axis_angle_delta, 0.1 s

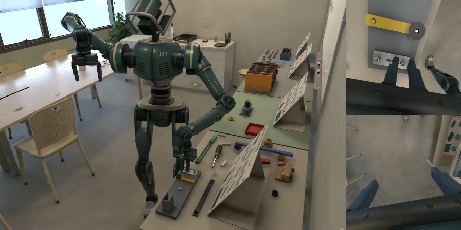R 389 -253 485, 0 0 -100, 0 100 0, 110. L 454 219 39, 0 0 -100, -27 -96 0, 21. Base. Camera 1547 382 925, -87 -17 -46, -18 98 -3

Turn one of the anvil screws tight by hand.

left position: 0.0 0.0 0.0; rotation: 0.00 0.00 1.00 28.5
base: 0.0 0.0 0.0
